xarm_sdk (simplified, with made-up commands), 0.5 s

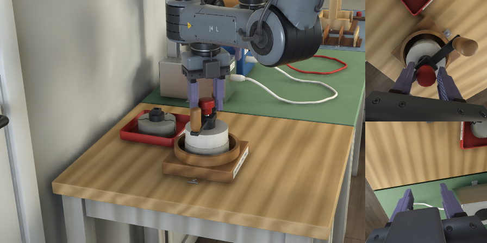R 278 -286 186, 0 0 -100, 100 1 0, 56. L 320 -42 142, 0 0 -100, -80 -60 0, 46. Base. Camera -62 1144 647, 32 -86 -40, -94 -34 -3
right.set_servo_cartesian([278.0, -285.9, 186.3, 179.9, 0.0, 90.3])
right.set_gripper_position(505)
left.set_servo_cartesian([319.9, -42.3, 142.3, -180.0, -0.2, -53.3])
left.set_gripper_position(420)
base.move(0.0, 0.0, 0.0)

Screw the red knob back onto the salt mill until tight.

right.set_servo_cartesian([277.9, -285.7, 186.2, 179.9, -0.1, 90.2])
left.set_servo_cartesian([319.8, -42.0, 141.4, -180.0, 0.1, 6.3])
